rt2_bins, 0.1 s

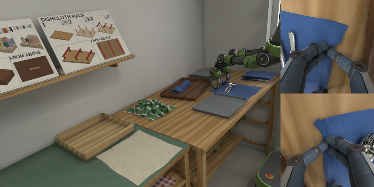R 590 -78 17, -2 0 -100, -100 0 2, 0, tips 0 -7 145, 12 5 147, -12 5 147. L 592 61 18, -2 0 -100, 100 -1 -2, 0, tips 0 8 146, 12 -6 148, -12 -7 148. Base. Camera -188 1542 635, 70 -63 -35, -70 -71 -12

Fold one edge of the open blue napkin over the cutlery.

0 128 128 128 128 128 128 255 128 129 128 128 128 128 128 127 128 128 128 128 128 128 128 255 128 128 128 128 128 128 128 128 128 128 128 128
